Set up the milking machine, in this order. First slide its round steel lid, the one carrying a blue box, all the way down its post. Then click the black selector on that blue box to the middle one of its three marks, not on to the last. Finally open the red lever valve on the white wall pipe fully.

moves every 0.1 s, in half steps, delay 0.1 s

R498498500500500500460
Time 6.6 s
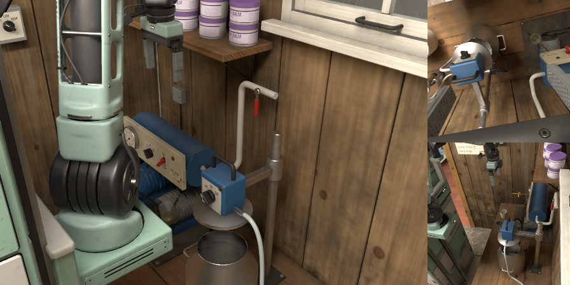C529 R468595504500600500437500577110e453510424

R509510495502500500460
R525526488504500498460
R542540484508500497500
R552550481512498495460
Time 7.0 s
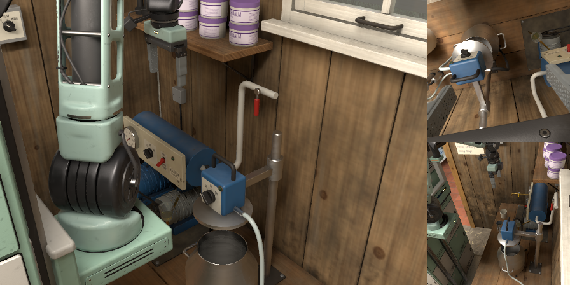C529 R471599503501600502437499577093e454510424

R558558479514498495460
R564566478516498495460
R566570478519498494460
R564574478521498492460
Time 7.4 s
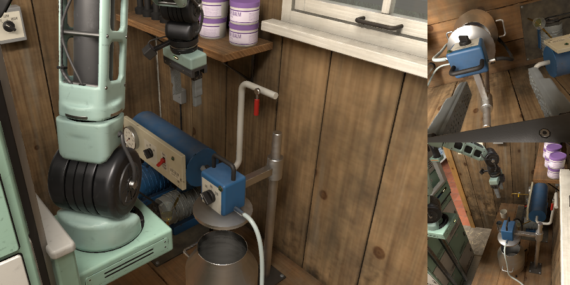C529 R484612499503599513435492576056e456510423

R562576477521500494460
R560578479519500494500
R554576483517498493500
R543574486514498495500
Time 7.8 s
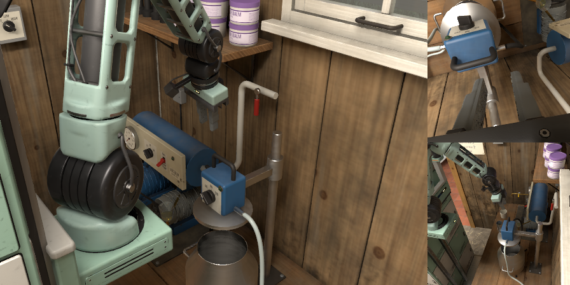C529 R497628495507596526434485574028e461511426

R535566487510500497500
R525562488506500497500
R515550493
R507544495
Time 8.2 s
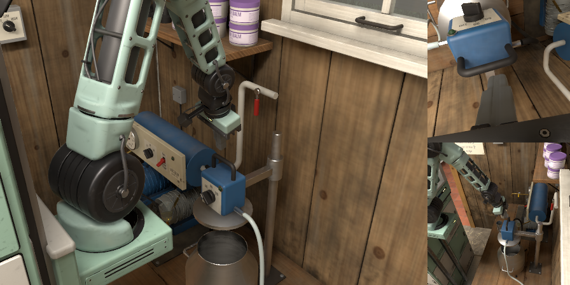C529 R504641492509594532434482573000e472515432

R502528498
hold
hold
R498498500
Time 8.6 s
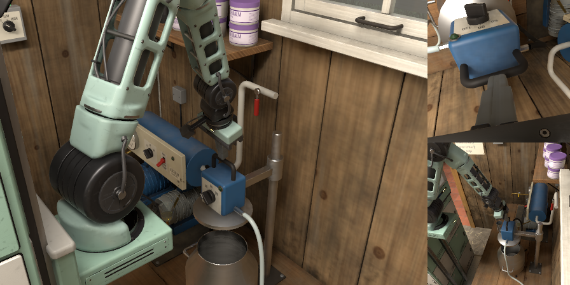C529 R505646492510594532434482572000e478518435

hold
hold
hold
R496498500
hold
R496498500
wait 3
R498506498
R498518498
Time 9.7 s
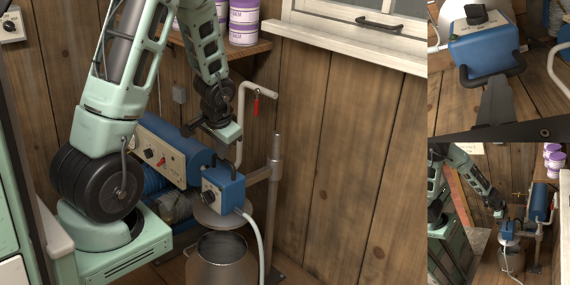C529 R504646492510594532433482572000e478518435

R498532498
R498544498
R498564498
R498576498
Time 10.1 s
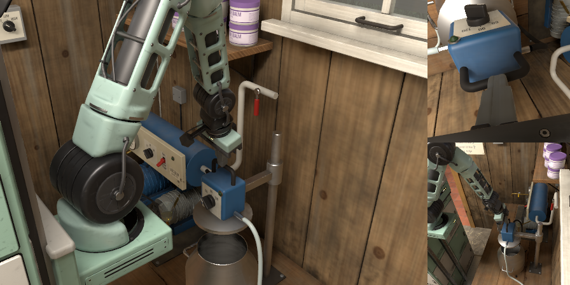C529 R504653492510594533433482572000e483521437

R498582498
R498582498
R498574498
R498562498
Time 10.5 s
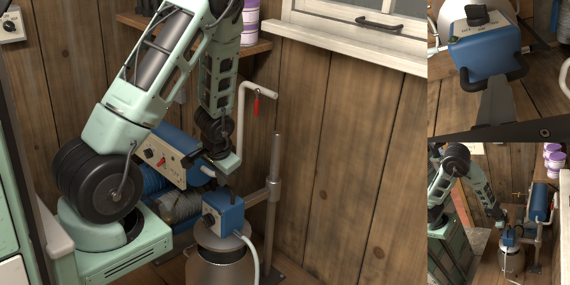C529 R504669492510594533433482572000e497532445

R498548498
R498538498
R498528498
R498520498
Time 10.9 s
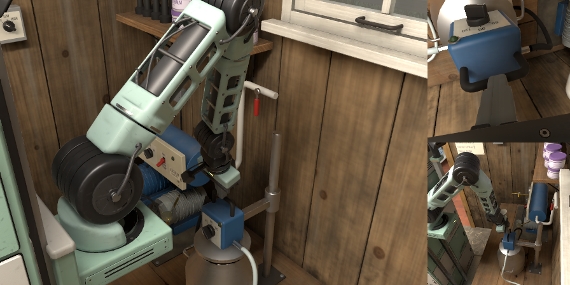C529 R504678492510594533433482572000e504540449

R498516498
R498514498
R498512498
R498512498
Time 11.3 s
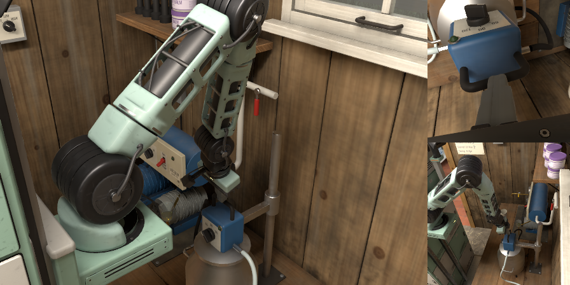C529 R504681492510594533433482572000e506543451

Re516514497
hold
hold
hold
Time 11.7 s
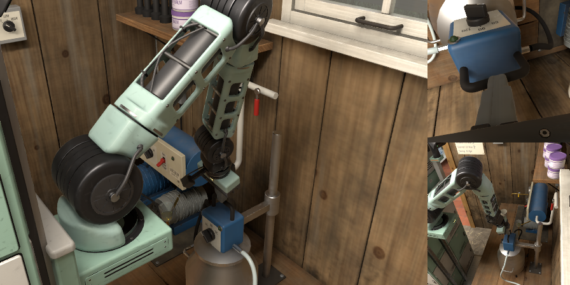C529 R504681492510594533433482572000e508544450

R487492489495500493500
R476480478491498485540
R466490475488498475540
R466510475485498469540
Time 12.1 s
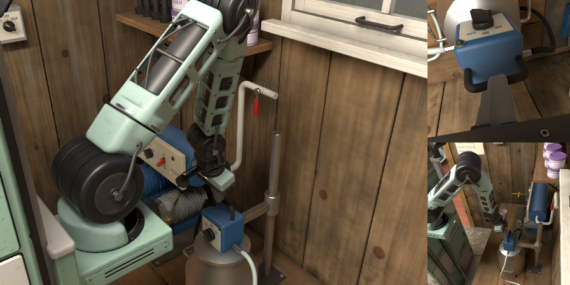C529 R502679489516594530432489572000e503541452

R470524477483496466540
R474528478483496464540
R476528482483498464527
R475528484483498464500
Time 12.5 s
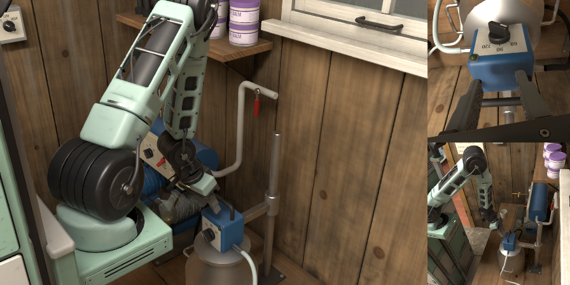C529 R496684485538590520431513571042e486544468

R479528486483496466500
R479528488483496466500
R479528490483498466500e397566557
R479528492483498466500
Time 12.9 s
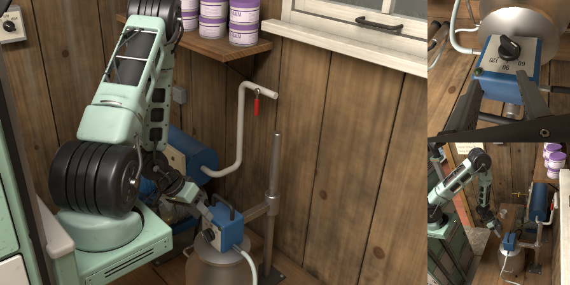C529 R492690482558581511435537566042e467556483

R478530496483498466500
R480532498483496466500
R484538501483496466500
R492542501483498466500
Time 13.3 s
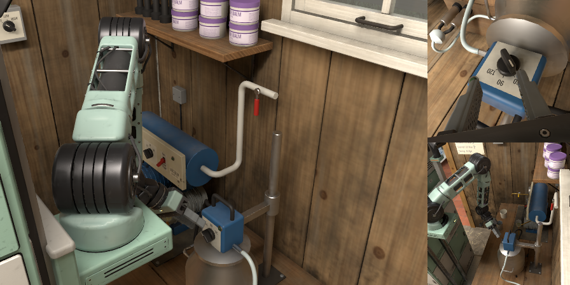C529 R488696482575566504445559559042e447571492

R508542501483498470500
R522538498484498473500
R530530499491498483500
R526522498497498494500
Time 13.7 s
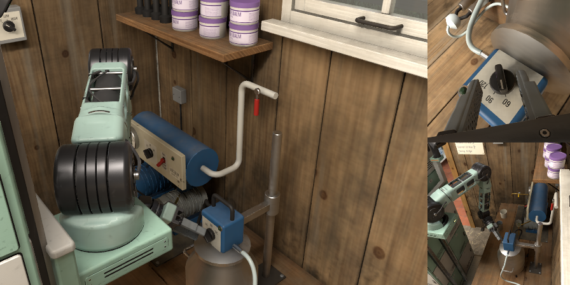C529 R491705482587549498459576550042e438590496

R518510500
hold
hold
hold
R498498498500500500460
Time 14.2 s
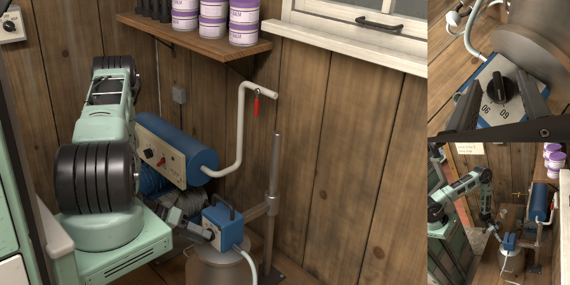C529 R494707482588548498459577550042e439594497

R498498498500500500460
R498498500500500500460
hold
R500500498500500500462
hold
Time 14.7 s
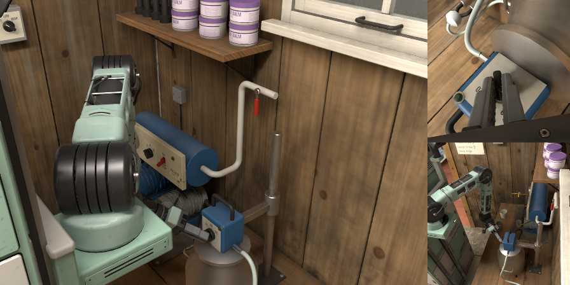C529 R494706482588548498459577550010e439594497

R500500498502500502500
R500502498511500509500
R502502498521500516500
R500502498528500523500
R500502498532500527500
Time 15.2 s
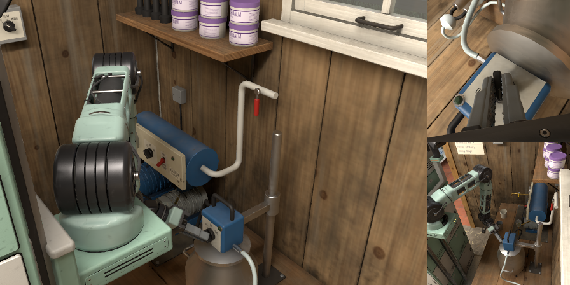C529 R494707482585553502455571555010e440592497

R500502500532500527500
R500502500532500527500
R500502500532500527500
R500502500532500529500
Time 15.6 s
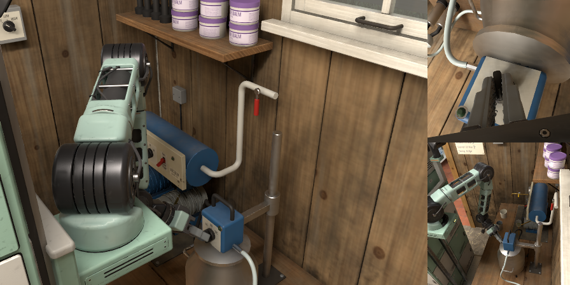C529 R494707482574565515444547568010e448586496

R500502500532500529500
R500502500532500529500
R500502500532500529500
R500502500530500527532
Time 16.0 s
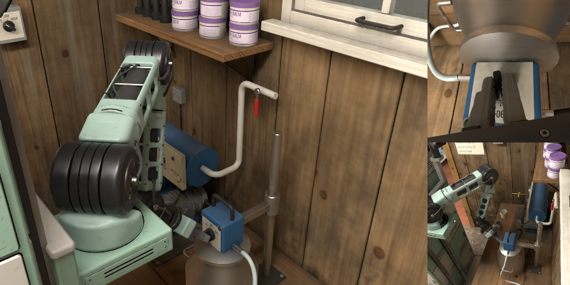C529 R493707483561573532438519576010e462585495

R500502500519500518500
R500502500507500509500
R500502500502500504500
hold
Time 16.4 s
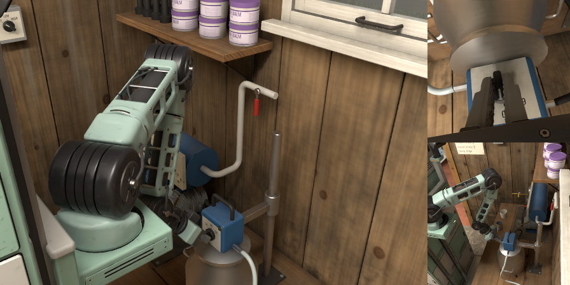C529 R493707483552574543436500577027e472587494

hold
hold
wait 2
R488478495493500493504
R476456494485500489500
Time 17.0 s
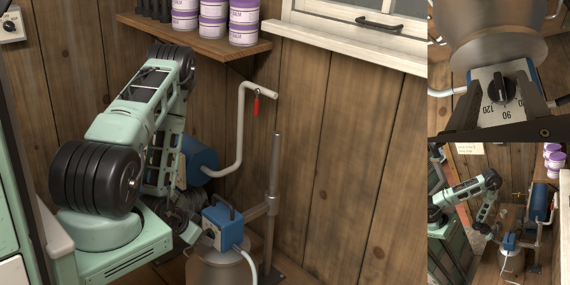C529 R493707483551575543436499577042e473587493

R469436509483500486500
R469428527487500489500
R471422552
R474420570
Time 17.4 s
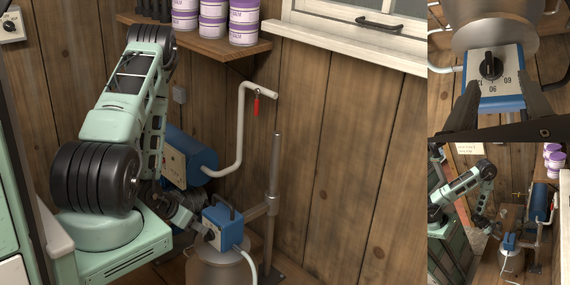C529 R488696485557574536437512577046e461572492

R485418583502502500500
R496422588506500501500
R516424590510498495500
R530428593515498491500
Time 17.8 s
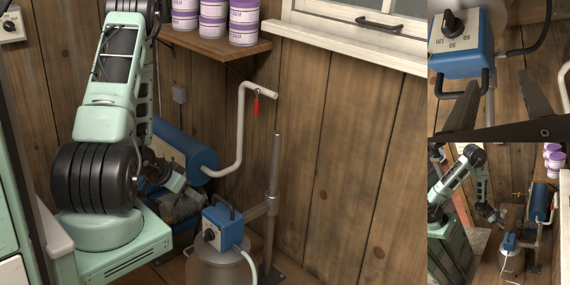C529 R485680501557574536437511577046e455552483

R542432594519498488500
R552436591521498486500
R558440590522498484500
R562444590522498484500
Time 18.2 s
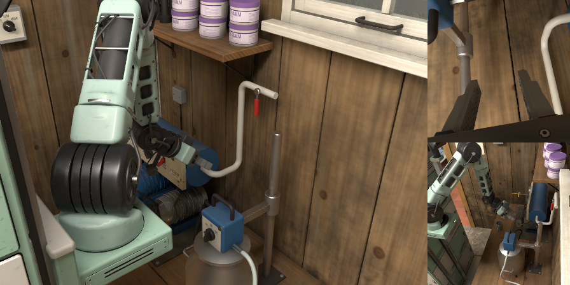C529 R493666520562564545437507577046e455545478

R562448590521498486500
R568450590521500486500
R571458587519500486500
R575468583517500487500
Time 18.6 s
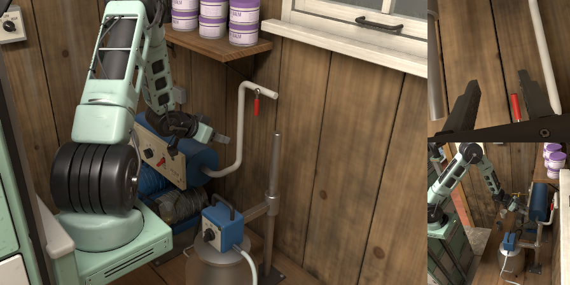C529 R507656539567550554437502577046e458546478

R576478575511500491500
R571486565
R559492553502498498500
R550496545
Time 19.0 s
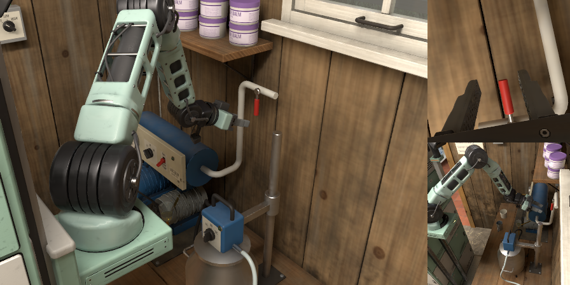C529 R522651555571542557437500578046e464552482

R539498534
R530496525
R515498513
hold
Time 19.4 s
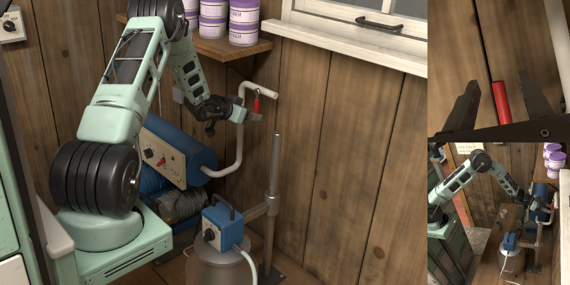C529 R531650563570541558436500577046e468557484

hold
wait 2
R500498496
R502498496500502500460
R502498496500502500460
